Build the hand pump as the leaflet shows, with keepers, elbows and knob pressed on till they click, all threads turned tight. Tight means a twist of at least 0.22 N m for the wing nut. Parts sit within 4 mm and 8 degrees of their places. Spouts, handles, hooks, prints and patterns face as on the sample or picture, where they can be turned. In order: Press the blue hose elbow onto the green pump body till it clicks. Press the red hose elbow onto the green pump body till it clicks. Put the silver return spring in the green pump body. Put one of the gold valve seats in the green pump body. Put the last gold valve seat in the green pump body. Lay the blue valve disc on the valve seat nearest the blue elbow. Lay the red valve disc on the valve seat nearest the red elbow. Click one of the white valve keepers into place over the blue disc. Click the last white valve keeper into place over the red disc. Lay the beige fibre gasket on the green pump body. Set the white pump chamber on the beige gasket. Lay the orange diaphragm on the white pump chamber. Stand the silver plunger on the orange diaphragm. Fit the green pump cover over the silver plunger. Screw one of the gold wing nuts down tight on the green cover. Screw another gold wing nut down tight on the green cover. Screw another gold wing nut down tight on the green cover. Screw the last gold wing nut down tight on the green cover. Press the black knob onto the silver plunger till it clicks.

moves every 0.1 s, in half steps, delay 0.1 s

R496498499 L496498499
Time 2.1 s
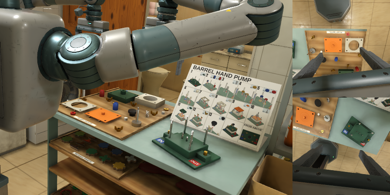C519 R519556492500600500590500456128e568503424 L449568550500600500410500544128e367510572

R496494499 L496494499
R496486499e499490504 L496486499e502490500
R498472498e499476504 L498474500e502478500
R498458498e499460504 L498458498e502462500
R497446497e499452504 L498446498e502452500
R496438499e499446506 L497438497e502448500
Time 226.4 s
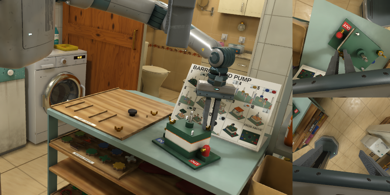C519 R510511348500600500494500400128e467457276 L570605486500600500402500519015e513511546

L495500503502646500500
L495500503502646500500
L495500503502646500500
L495500503502644500500e508490492
L497500503502644500500
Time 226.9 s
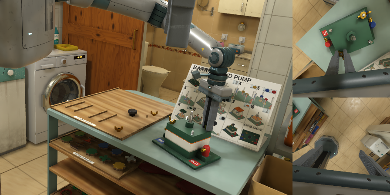C519 R510511348500600500494500400128e467457276 L570605487500600500469500595015e514509545

L497500503502644500500
L498500502502634500500
L498500502502612500500
L498500502500578500500
L496500501500544500500
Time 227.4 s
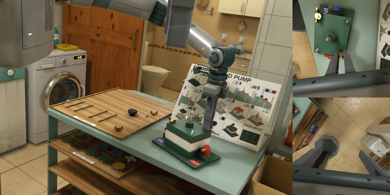C519 R510511348500600500494500400128e467457276 L570605487500600500560500580015e514508545

hold
hold
hold
L496500499500500500529
L496498499500492500500
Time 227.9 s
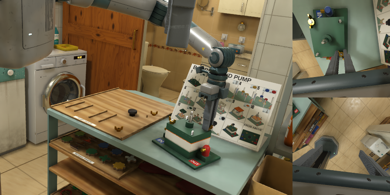C519 R510511348500600500494500400128e467457276 L570605487500600500570500571015e514507545

L496498499500452500500
L498496500500406500500e503502495
L498498502500372500500
L500498500500360500500
L498498500500358500500
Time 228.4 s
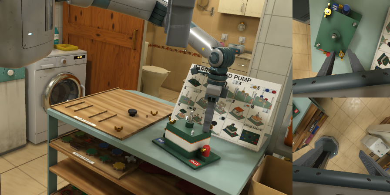C519 R510511348500600500494500400128e467457276 L569605487500600500525500597044e514508545

L498498500500356500500
L498498500500356498500e503506495
L498498500500356498500
L500498500500356498500
L500498500500356500500
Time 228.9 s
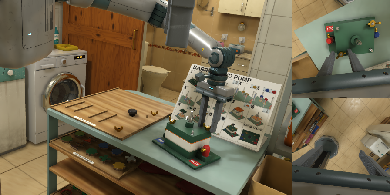C519 R510511348500600500494500400128e467457276 L569605487500600500428500569044e514509545

L500498502500356500500
L498498502500356500500
L498498500498356498500e498510500
L498498502498356498500
L498498502500356500500
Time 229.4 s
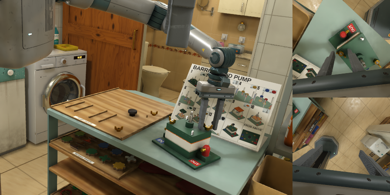C519 R510511348500600500494500400128e467457276 L570605487500600500404500471044e513512545

L498498502500356500500
L498498502500356500500
L498498500500356498500e501510496
L498498502500356500500
L498500502500356500500
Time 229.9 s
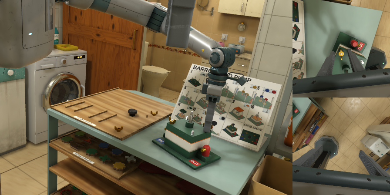C519 R510511348500600500494500400128e467457276 L570605487500600500479500402044e512514546

L498498502500356500500
L498498502500356498500
L498498502500356498500e501508496
L498500502500356500500
L498498502500356500500
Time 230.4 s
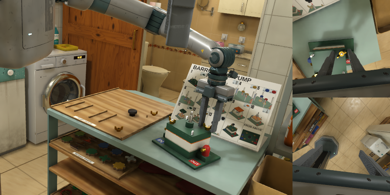C519 R510511348500600500494500400128e467457276 L570605487500600500575500434044e512517546

L496498501500356500500
L496498499500358500500
L496498499500374500500
L498498500500396500500
L498498502500432500500
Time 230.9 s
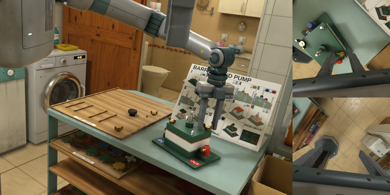C519 R510511348500600500494500400128e467457276 L569605487500600500596500528044e511520546

L498498502500464500460
L498500502500488500460
L498498500500498500471
L496498499
L496498499500502500500
L496498499500536500500e508492494
